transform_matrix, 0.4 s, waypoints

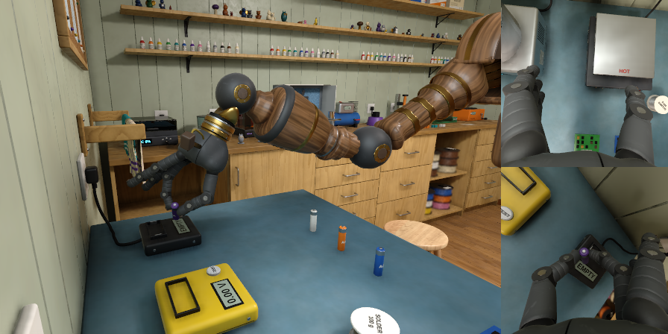R 807 -328 948, 52 0 -85, 66 -63 40, 8, tips 0 -14 144, 23 88 140, 0 12 146, -23 82 144. L 674 236 998, 54 0 -84, 0 -100 0, 126, tips 0 76 145, 23 -74 147, 0 -74 147, -23 -74 147. Camera 907 201 1156, -42 -87 -25, -90 43 0
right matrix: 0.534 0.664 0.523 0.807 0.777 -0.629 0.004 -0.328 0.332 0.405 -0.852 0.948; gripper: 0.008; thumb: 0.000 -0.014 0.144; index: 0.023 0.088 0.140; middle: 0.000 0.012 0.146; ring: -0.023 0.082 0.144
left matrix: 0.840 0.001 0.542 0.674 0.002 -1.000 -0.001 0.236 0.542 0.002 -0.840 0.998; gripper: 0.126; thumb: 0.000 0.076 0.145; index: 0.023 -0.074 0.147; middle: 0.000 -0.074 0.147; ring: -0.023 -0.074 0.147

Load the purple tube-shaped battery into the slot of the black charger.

right matrix: 0.346 0.839 0.420 0.834 0.934 -0.352 -0.066 -0.371 0.093 0.415 -0.905 0.946; gripper: 0.000; thumb: 0.000 0.000 0.138; index: 0.023 0.088 0.141; middle: 0.000 -0.010 0.136; ring: -0.023 0.079 0.145
left matrix: 0.841 0.001 0.542 0.673 0.002 -1.000 -0.002 0.236 0.542 0.002 -0.841 0.998
